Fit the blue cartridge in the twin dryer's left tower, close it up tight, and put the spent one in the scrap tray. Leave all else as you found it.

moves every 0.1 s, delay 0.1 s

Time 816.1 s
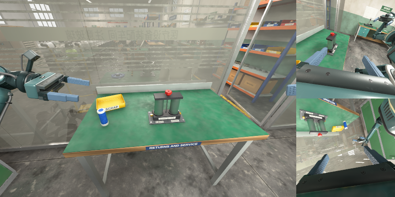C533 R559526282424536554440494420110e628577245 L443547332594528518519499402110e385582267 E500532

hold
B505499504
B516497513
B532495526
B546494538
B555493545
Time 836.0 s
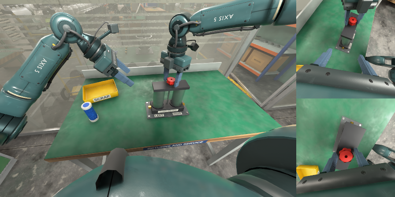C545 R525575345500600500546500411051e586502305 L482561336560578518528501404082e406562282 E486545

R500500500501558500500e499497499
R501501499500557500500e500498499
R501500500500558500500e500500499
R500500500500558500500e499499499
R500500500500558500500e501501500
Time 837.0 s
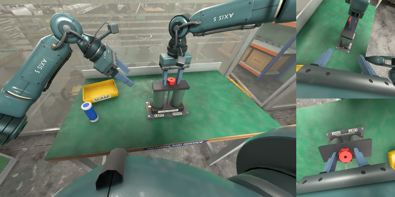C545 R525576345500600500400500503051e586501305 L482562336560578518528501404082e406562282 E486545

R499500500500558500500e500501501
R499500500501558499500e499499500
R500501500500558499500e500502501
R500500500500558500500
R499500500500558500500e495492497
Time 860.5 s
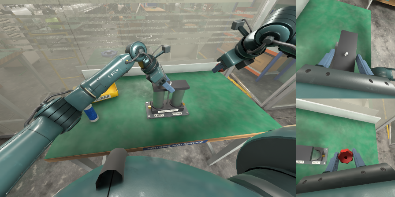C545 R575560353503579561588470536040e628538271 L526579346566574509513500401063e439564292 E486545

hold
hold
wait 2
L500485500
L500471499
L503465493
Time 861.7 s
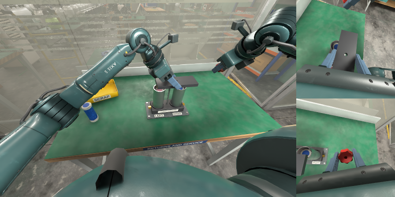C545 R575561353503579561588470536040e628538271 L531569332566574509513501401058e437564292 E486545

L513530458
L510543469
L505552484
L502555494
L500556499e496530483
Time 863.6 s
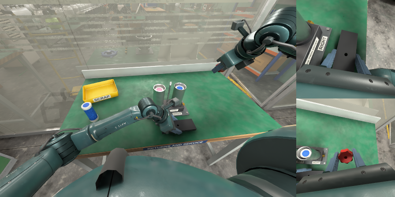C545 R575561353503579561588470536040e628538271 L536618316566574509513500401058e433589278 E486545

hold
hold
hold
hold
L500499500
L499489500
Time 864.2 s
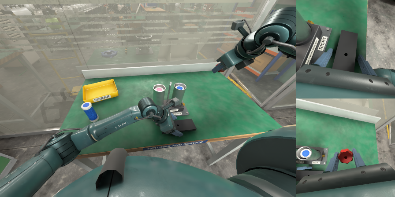C545 R575561353503579561588470536040e628538271 L536618316566574509513500401080e433589278 E486545

L499474499
L497458500500499500500
L495448501
L493444504499497500500
L491443507499495500503
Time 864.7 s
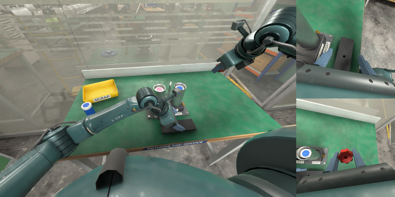C545 R575561353503579561588470536040e628538271 L534600316566574510514500401080e432580284 E486545

L487445512500491500500
L482449517500488501500
L478459522500484501500
L476471525500482500500
L475484527500481500500
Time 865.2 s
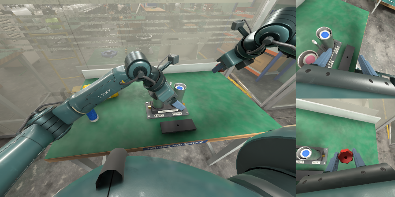C545 R575561353503579561588470536040e628538271 L527576323563575521532500405083e430569289 E486545

L475493528499480501500e492495500
L476502528499480501500e493501498
L477507527500481501500
L480509522500484500500
L485508516500488500500
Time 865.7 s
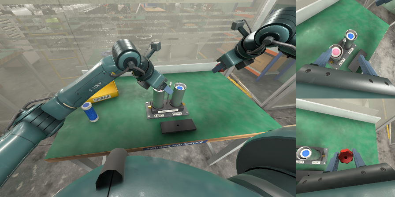C545 R575561353503579561588470536040e628538271 L513573338550576542565500424083e425567289 E486545

L492505509500493500500
L497502504
hold
hold
L504511504500500500491
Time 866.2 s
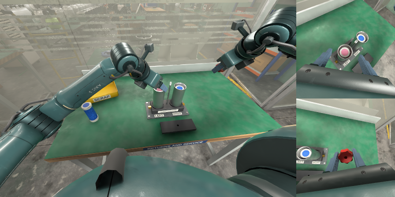C545 R575561353503579561588470535040e628538271 L510575341546576546571500430083e424567288 E486545

L508523508
L512534511
L513536512
L511532511
L507523508
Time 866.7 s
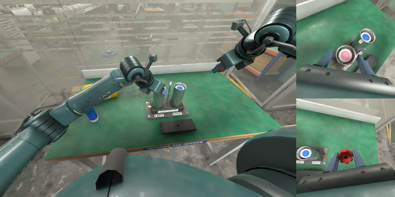C545 R575561353503579561588470535040e628538271 L514587346546576546571499430074e427572287 E486545

L504512504501500500500
hold
hold
L500499500500500500470
hold
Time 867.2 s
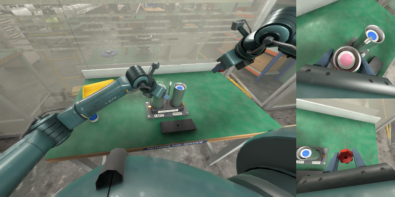C545 R575561353503579561588470536040e628538271 L516593348546575547571500430074e429575286 E486545

hold
hold
L500500500
hold
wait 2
L500485500
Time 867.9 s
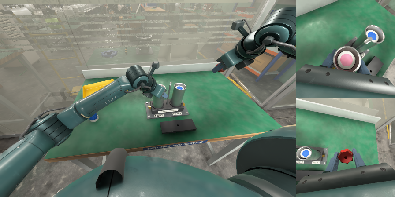C545 R575561353503579561588470536040e628538271 L516593348546575547571500430056e429575286 E486545

L500469500
L500453500
L500447500
L499445500
L498450499
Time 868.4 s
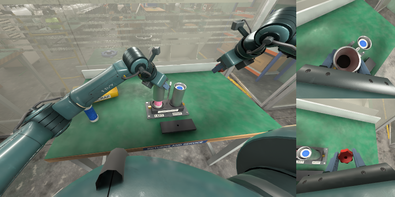C545 R575561353503579561588470535040e628538271 L516577348546575547571500430056e430566290 E486545

L488465495
L478481491e485497498
L463498487
L455510483
L452521482
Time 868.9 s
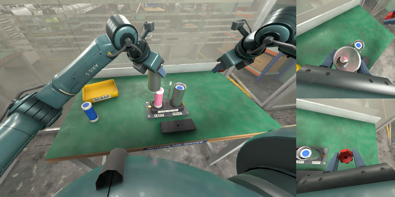C545 R575560353503579561588470536040e628538271 L507561344546575547571500430056e425560291 E486545

L456530483
L467541487
L479549491
L490555496
L497555499
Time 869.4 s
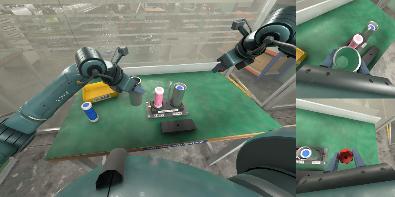C545 R575560353503579561588470536040e628538271 L488581336546575547571500430056e405576275 E486545

L500549500
L500540499
L500528499
L500519500
L500509501
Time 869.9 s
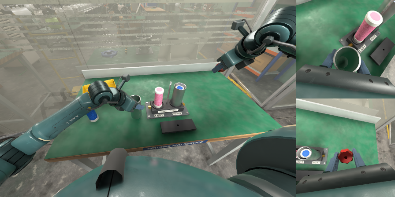C545 R575560353503579561588470536040e628538271 L487602336546575547571500430056e404584269 E486545

hold
hold
L500500500
hold
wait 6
L500500500500500500522
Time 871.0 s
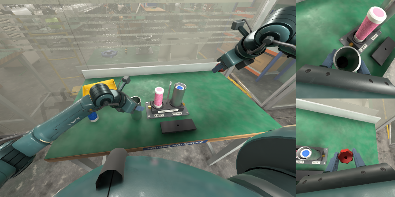C545 R575560353503579561588470535040e628538271 L487603336546575547571500430056e404584269 E486545

hold
hold
hold
hold
L498494498
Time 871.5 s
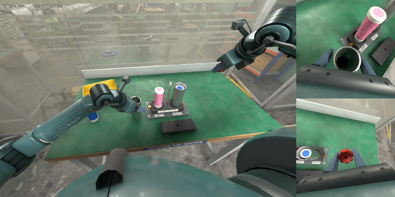C545 R575560353503579561588470536040e628538271 L487603336546575547571500430078e404584269 E486545

L494484494
L494471492499500501500
L498460492498499501492
L510457497498499502500
L523461504497499503500
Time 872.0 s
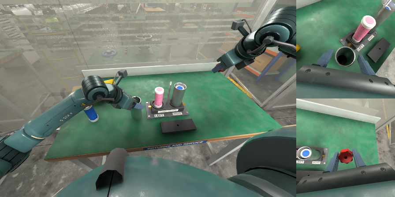C545 R575560353503579561588470535040e628538271 L486590334545576546572500430070e404577274 E486545

L534470510496499505500
L541479514495499505500
L541485515495499505500
L536489514496498504500
L526496510
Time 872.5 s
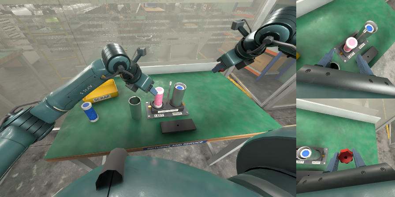C545 R575560353503579561588470535040e628538271 L502578339539583541573500431070e421567288 E486545

L515505506499499501500
L506508503
L502505501
hold
hold
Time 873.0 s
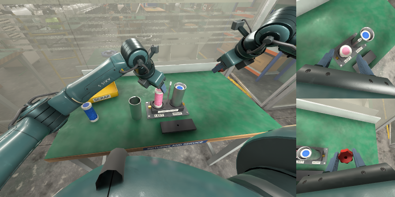C545 R575560353503579561588470536040e628538271 L510579342536585539574500433070e429564291 E486545

L500502501500500500489
L503512503
L506524506
L509535509
L510539511
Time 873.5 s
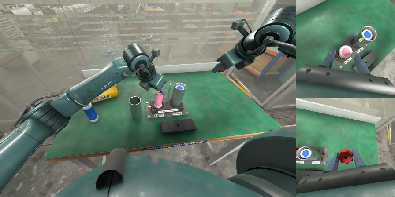C545 R575560353503579561588470535040e628538271 L512585344536585539574500433059e431567290 E486545

L509534509
L506524507
L503513503
L501504501
hold
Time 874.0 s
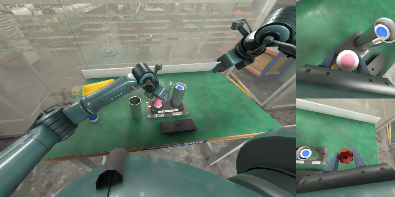C545 R575560353503579561588470536040e628538271 L515598347536585539574500432059e433572289 E486545

L500499500500500500470
hold
hold
hold
hold
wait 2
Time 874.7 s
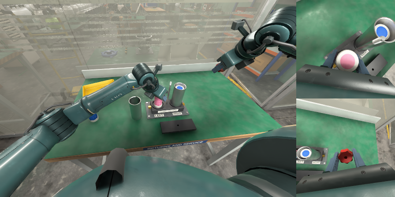C545 R575560353503579561588470536040e628538271 L515598347536585539574500432043e433572289 E486545

hold
hold
hold
L499487500
L497474501
L488472505500499500500
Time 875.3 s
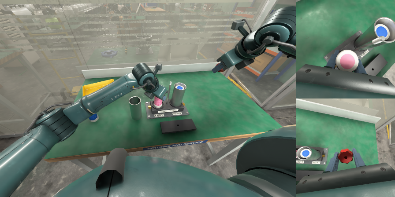C545 R575560353503579561588470536040e628538271 L515595347536585540574500433042e433569290 E486545

L477481508500497500500
L462493514500494500500e479501496
L453502517500492500500
L447508517500492500500
L446508513500492500500
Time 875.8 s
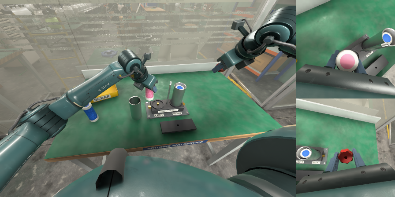C545 R575560353503579561588470536040e628538271 L501589352533585542579500438041e425568288 E486545

L445509506500491500500
L445509499500491500500
L446509491500492500500
L447509486500492500500
L451513484499492500500
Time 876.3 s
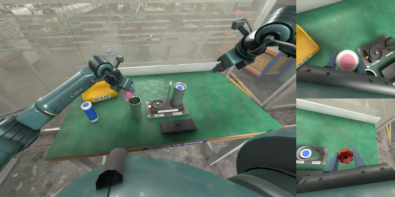C545 R575560353503579561588470536040e628538271 L470594353526584547588500452041e403572276 E486545

L457518486499493500500
L472525490
L485529495500498501500
L495525498
L499518499
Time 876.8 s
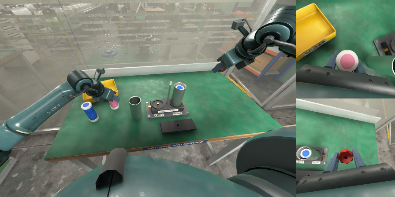C545 R575560353503579561588470536040e628538271 L454606348521585549591500459041e395577266 E486545

hold
L500503499
hold
hold
L500500500500500500500
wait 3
L500500500500500500521
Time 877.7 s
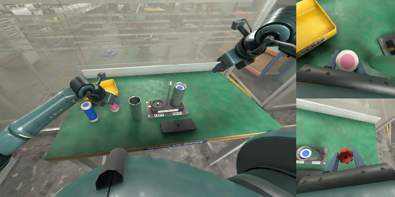C545 R575560353503579561588470536040e628538271 L454608348521585549591501459041e394578265 E486545

hold
hold
hold
L500499500
L499490498
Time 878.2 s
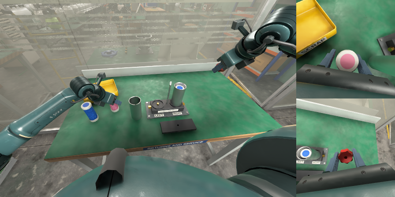C545 R575560353503579561588470535040e628538271 L454608348521585549591501459062e395578265 E486545

L498477494
L496463491
L493453489499500500507
L486452485500499499500
L478459480502499499500
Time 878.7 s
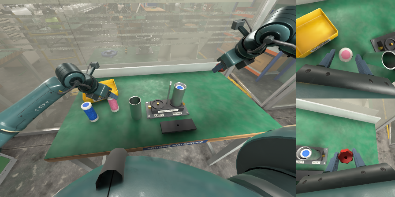C545 R575560353503579561588470536040e628538271 L452591344521585549591500460068e392572266 E486545

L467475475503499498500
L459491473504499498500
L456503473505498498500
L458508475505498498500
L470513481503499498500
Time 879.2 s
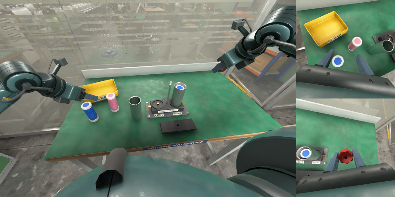C545 R575560353503579561588470536040e628538271 L431584329523579556593500462069e375567243 E486545

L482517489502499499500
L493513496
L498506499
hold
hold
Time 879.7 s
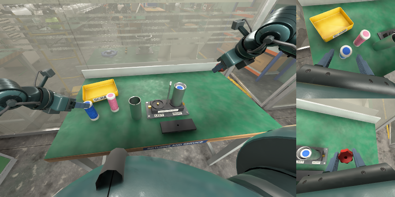C545 R575560353503579561588470535040e628538271 L426589326523578558593500463069e373567235 E486545

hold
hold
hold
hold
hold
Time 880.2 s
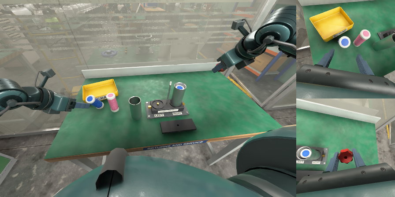C545 R575560353503579561588470536040e628538271 L426589326523578558593500463069e373567235 E486545

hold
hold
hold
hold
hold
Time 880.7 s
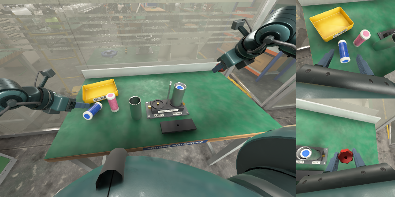C545 R575560353503579561588470536040e628538271 L426589326523578558593500463069e373567235 E486545

hold
L500504498502497499505
L501509495505493499500
L501515493507489498500
L502517491508487498500
